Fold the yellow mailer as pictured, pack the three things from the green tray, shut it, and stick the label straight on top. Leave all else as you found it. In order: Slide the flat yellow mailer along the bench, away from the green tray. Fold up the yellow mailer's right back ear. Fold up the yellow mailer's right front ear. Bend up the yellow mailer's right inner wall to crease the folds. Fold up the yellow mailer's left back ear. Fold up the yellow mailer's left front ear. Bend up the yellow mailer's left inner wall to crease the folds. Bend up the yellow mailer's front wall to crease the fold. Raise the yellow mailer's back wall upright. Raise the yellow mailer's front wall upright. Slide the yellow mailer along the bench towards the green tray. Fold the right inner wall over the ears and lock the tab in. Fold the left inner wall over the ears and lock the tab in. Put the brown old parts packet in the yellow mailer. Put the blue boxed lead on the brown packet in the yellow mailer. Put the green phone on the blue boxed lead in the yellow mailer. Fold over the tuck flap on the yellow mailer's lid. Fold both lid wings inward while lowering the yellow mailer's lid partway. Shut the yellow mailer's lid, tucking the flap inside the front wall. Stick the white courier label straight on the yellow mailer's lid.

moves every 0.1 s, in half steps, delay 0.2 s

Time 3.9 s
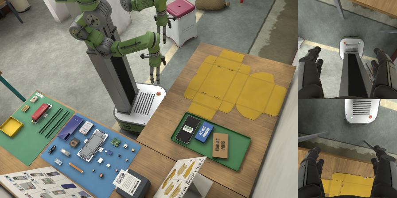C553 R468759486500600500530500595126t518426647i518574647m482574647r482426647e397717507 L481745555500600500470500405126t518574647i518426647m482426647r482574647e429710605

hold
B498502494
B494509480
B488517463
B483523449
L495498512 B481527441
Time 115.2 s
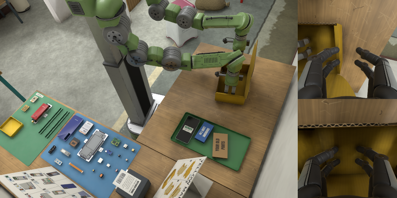C553 R567779454501600500533500594043t518471647i518530647m482528646r482472646e491711462 L584762498500600497533503594040t519528646i518472647m482472647r482528646e517707536

Rt500502500i500501501m500502500r500498500 Li500497502m500497501r500499500
R496510502t500495500i500508501m500507500r500493500 L498528498t500496500i500504501m500504500r500495500
R496486502t500488500i500515501m500513500r500487500 L496512494i500505500m500505500
R500448500t501480500i500524500m500516500r500481500 L495492492506500498500t500496500
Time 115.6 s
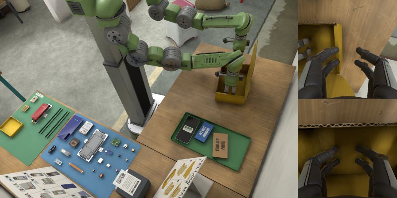C553 R567779454501600501533499594043t518470647i518529647m482528646r482472646e491711462 L584762498500600497533503594040t519528646i518472646m482472647r482528646e517707536

R500412500t500484500m500516500r500483500 L494474494t500496499i500505499m500505499r500494498
R489402487i500508499r500490500 L497456510496510494500t500491498i500514496m500514496r500486496
R478408469i500501499 L500448534487526489500t500487496i500519493m500519493r500481493
R464434436500496500500 L505452548483534487500t500503502i500496502m500496502r500505502
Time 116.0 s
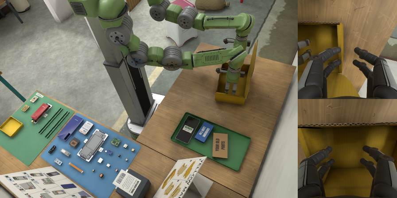C553 R567769454500600501533499594080t519453647i518549648m482544647r482454647e490708462 L584760496499600499533501594030t519523646i518477646m482478646r482522646e517705535

R454470403500490502500e491490479 L511458553483536487500t500507503i500489504m500489504e490518537
R449494390500474502500 L515460551481536487500
R451500397500456500500 L517462549481536487500
R456500411500446500500 L517462547483536489500
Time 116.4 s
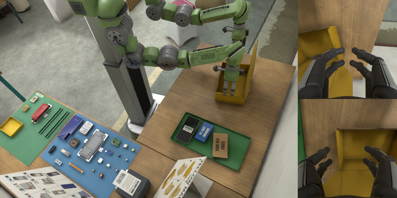C553 R560755441500600500530500595084t518450647i518550647m482550647r482450647e486704457 L585749505507599486554508584022t519520646i518482646m482483646r482517645e513707542

R459500423500442502500 L515464543483536489500
R464500430498442500500 L516468529485538489500
R470500430498442500500 L517472515487540489500
R473502428498442500500 L520478499489540491500
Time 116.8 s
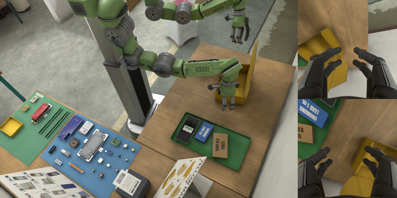C553 R551755420500600501492499600084t518450647i518550647m482550647r482450647e480707449 L590740515510595470576513564029t519523647i518478647m482478647r482523647e513708550

R477504426500442500500 L521484485490540493500
R481504427500442500500 L522486475492542493500
R481502427498442500500 L522486471493542492500
R481502427498442498500 L522486471493542492500
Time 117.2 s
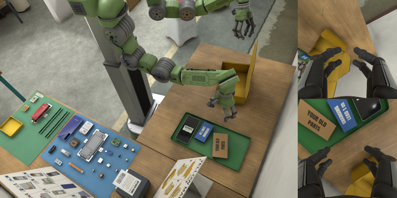C553 R544756402500600501445499584084t518450647i518550647m482550647r482450647e480708440 L595735514504591458594511532029t519523647i518477647m482478647r482523647e522703551

R483502427498440498500 L522486471495542492500
R483506427498442500500 L520486471495540492500
R483512427498442500500 L522486471493540492500
R486542439500452498500 L522486471493542492500
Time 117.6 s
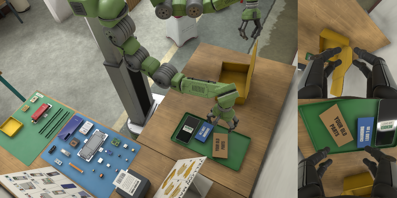C553 R541757388500600501417500556084t518450647i518550647m482550647r482450647e481709433 L600732508495589454600507504029t519523647i518477647m482478647r482523647e529699549

R489576457500466498500 L522486471493542492500
R491568477498480500500 L513490481494528496500
R496528494 L504494494498510498500
hold
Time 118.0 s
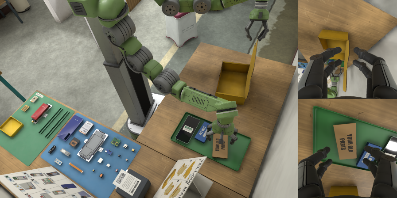C553 R539766374500600502403499524084t518450647i518550647m482550647r482450647e482709426 L605730501485587453596501472029t519523647i518477647m482478647r482523647e540692546

R498496506498500498500
hold
hold
L498500500
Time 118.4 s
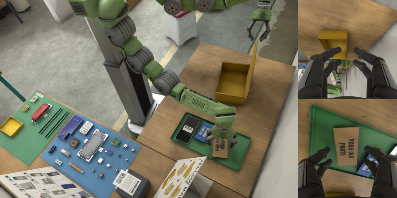C553 R538770373500600500402500520084t518450647i518550647m482550647r482450647e481711425 L605729500483587453594500467029t519523647i518477647m482478647r482523647e541690545

R498508500
R498528498
R496542496
R496540498498498500500
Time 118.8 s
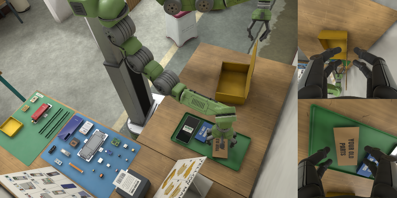C553 R538771373500600500402500520084t518450647i518550647m482550647r482450647e481711425 L605729500483587453595500467029t519523647i518477647m482478647r482523647e541690545

R496530500
R498514502
Ri500499500
hold
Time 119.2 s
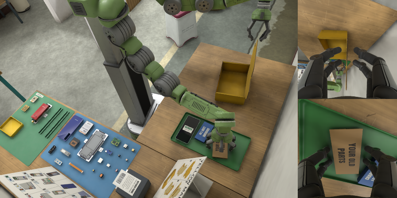C553 R538779372500600500402500519085t518450647i518551647m482550647r482451646e482712425 L605729500484587453595500467029t519523647i518477647m482478647r482523647e541690545

Re504512498
Re504512498
Ri500498500e504508498
Re504508498
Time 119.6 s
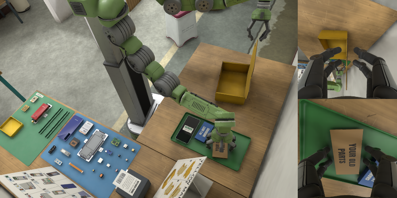C553 R538779372500600500402500520085t518450647i518551646m482550646r482450646e482713425 L605729500484587453595500467029t519523647i518477647m482478647r482523647e541690545

Re504506498
hold
Ri500498501
Rt500504499i500495500m500495500r500504500
Rt500509499i500490500m500490500r500510500
Rt500511500i500487500m500487500r500512500
Rt500509500i500487500m500487500r500513500
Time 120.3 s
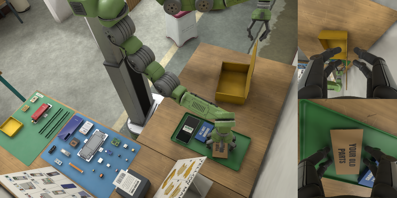C553 R538779372500600500402500520083t518451647i518550646m482550646r482451646e482713425 L605729500484587453595500467029t519523647i518477647m482478647r482523647e541690545

Rt500504500i500495500m500495500r500506500
Rt500499500i500498500m500499500r500501500
Rt500504500i500492500m500492500r500508500
Rt500510499i500485499m500485499r500514499
Rt500513498i500481498m500481498r500519498
hold
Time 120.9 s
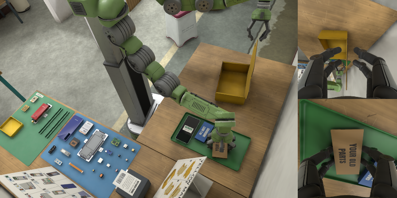C553 R538779372500600500402500520066t518459647i518542646m482541646r482459646e482713425 L605729500484587453595500467029t519523647i518477647m482478647r482523647e541690545

hold
R496482504r500517498e502504500
R498456506e502502504
R503426516500502500500e503496508
R504416538e505496514
